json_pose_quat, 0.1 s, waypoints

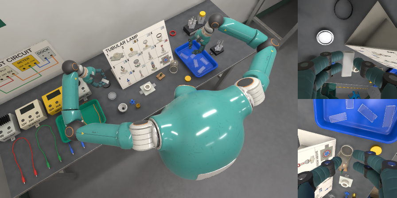R 445 -229 188, 14 27 -95, -90 -37 -24, 17, tips 0 -18 146, 12 17 146, -12 17 147. L 459 349 172, 4 -43 -90, 67 -65 35, 17, tips 0 19 146, 12 -15 147, -12 -16 147. Base. Camera -126 239 1074, 38 -10 -92, -36 -93 -5
{"right": {"position": [0.445, -0.229, 0.188], "rotation": [0.155, -0.827, 0.540, 0.017], "gripper": 0.017, "thumb": [0.000, -0.018, 0.146], "index": [0.012, 0.017, 0.146], "middle": [-0.012, 0.017, 0.147]}, "left": {"position": [0.459, 0.349, 0.172], "rotation": [0.215, 0.907, 0.356, -0.061], "gripper": 0.017, "thumb": [0.000, 0.019, 0.146], "index": [0.012, -0.015, 0.147], "middle": [-0.012, -0.016, 0.147]}, "base": [0.000, 0.000, 0.000]}

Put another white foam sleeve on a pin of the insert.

{"right": {"position": [0.429, -0.140, 0.194], "rotation": [0.230, -0.856, 0.464, 0.000], "gripper": 0.018, "thumb": [0.000, -0.018, 0.145], "middle": [-0.012, 0.016, 0.147]}, "left": {"position": [0.451, 0.269, 0.170], "rotation": [0.275, 0.856, 0.425, -0.103], "gripper": 0.016, "thumb": [0.000, 0.017, 0.146], "index": [0.012, -0.016, 0.147]}}
